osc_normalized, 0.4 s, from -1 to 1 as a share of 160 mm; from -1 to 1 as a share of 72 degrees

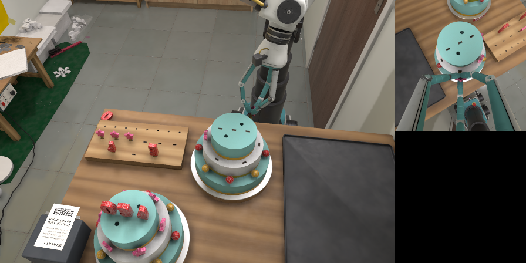R 465 -48 1005, 33 -14 -93, -77 -61 -18, 3, tips 0 -7 198, 5 2 199, -9 6 199. Base. Camera 1036 -24 1638, -58 -19 -79, -27 96 -4

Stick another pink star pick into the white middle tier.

[0.007, -0.001, -0.030, 0.000, 0.000, 0.000, 1.00, 0.000, 0.000, 0.000, 0.000, 0.000, 0.000, 0.000, 0.000, 0.000, 0.000, 0.000, 0.000]
